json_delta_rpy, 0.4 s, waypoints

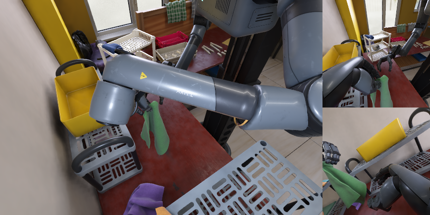R 383 39 201, 15 94 -31, 99 -15 0, 50, tips 17 14 123, 27 80 125, 6 80 124, -16 80 121. L 442 198 362, -51 -6 -86, -26 96 8, 1, tips 17 -41 122, 25 -58 125, 6 -58 124, -13 -53 121. Base. Camera 500 534 743, -19 -63 -75, -94 33 -3

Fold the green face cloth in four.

{"right": {"position": {"x": 0.0, "y": 6.3, "z": 2.5}, "rotation": {"roll": 2.6, "pitch": -0.4, "yaw": -0.7}, "thumb": {"thumb_x": 0.1, "thumb_y": -0.1, "thumb_z": 0.0}, "index": {"index_x": 0.1, "index_y": 0.1, "index_z": 0.0}, "ring": {"ring_x": -0.1, "ring_y": 0.2, "ring_z": 0.0}}, "left": {"position": {"x": 1.3, "y": 1.9, "z": 0.7}, "rotation": {"roll": 0.0, "pitch": -0.1, "yaw": -3.0}, "grip": 0.00, "thumb": {"thumb_x": 1.1, "thumb_y": -11.3, "thumb_z": -4.2}, "index": {"index_x": -0.9, "index_y": 8.2, "index_z": -2.9}, "middle": {"middle_x": 0.0, "middle_y": 3.8, "middle_z": -1.6}, "ring": {"ring_x": -0.2, "ring_y": -0.8, "ring_z": 0.0}}}
